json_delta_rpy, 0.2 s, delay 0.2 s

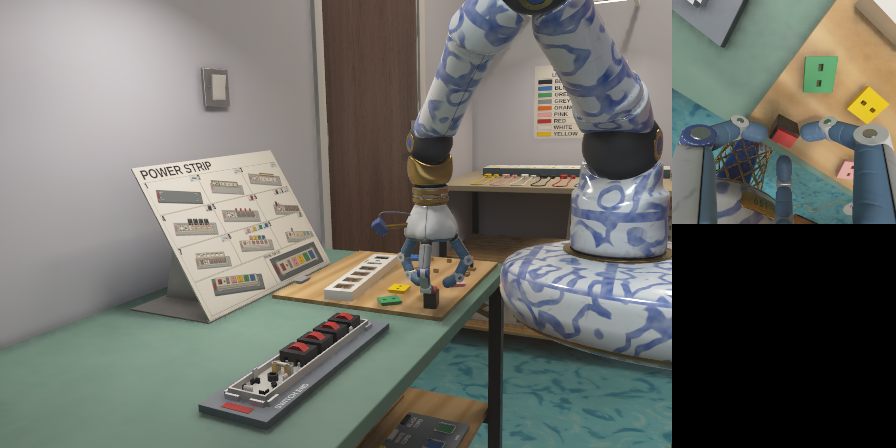R 342 80 42, 0 0 -100, 14 -99 0, 40, tips 0 -28 132, 24 14 133, -24 14 133. Base. Camera 10 1021 348, 47 -86 -19, -88 -47 -4

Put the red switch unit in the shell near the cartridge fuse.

{"arm": {"position": {"x": 0.1, "y": 0.1, "z": -5.1}}}
